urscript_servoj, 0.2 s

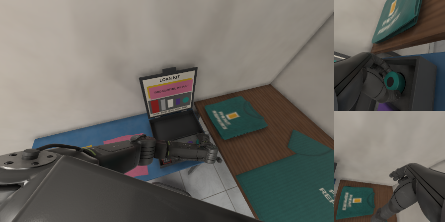R joints -25 147 55 74 118 -80 31, 529 -220 732, 0 0 -100, 100 0 0, 81, tips 13 -10 103, 18 89 104, 3 90 105, -11 90 102, -24 88 86. L joints 33 -6 -85 63 -11 -75 75, 444 -97 30, 11 23 -97, -99 13 -8, 36, tips 12 -14 104, 18 -63 105, 3 -63 105, -11 -56 102, -23 -59 92. Torso joints 865. Base. Head 16 54. Camera 122 18 745, 56 16 -81, 28 -96 0
servoj([-0.4352, 2.5608, 0.9623, 1.2952, 2.0541, -1.3936, 0.5460]) # right
rq_move(0) # right
set_thumb([0.013, -0.010, 0.103]) # right
set_index([0.018, 0.089, 0.104]) # right
set_middle([0.003, 0.090, 0.105]) # right
set_ring([-0.011, 0.090, 0.102]) # right
set_little([-0.024, 0.088, 0.086]) # right
servoj([0.5837, -0.1046, -1.4805, 1.1011, -0.1949, -1.3014, 1.3040]) # left
rq_move(141) # left
set_thumb([0.012, -0.014, 0.104]) # left
set_index([0.018, -0.063, 0.105]) # left
set_middle([0.003, -0.063, 0.105]) # left
set_ring([-0.011, -0.056, 0.102]) # left
set_little([-0.023, -0.059, 0.092]) # left
set_torso([0.865])
set_base([0.000, 0.000, 0.0000])
set_head([0.2801, 0.9506])

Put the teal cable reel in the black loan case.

servoj([-0.4371, 2.5627, 0.9626, 1.2917, 2.0545, -1.3938, 0.5446]) # right
servoj([0.5825, -0.1053, -1.4816, 1.0916, -0.1955, -1.2937, 1.3062]) # left
rq_move(187) # left
set_thumb([0.012, -0.020, 0.104]) # left
set_index([0.018, -0.060, 0.105]) # left
set_middle([0.003, -0.061, 0.105]) # left
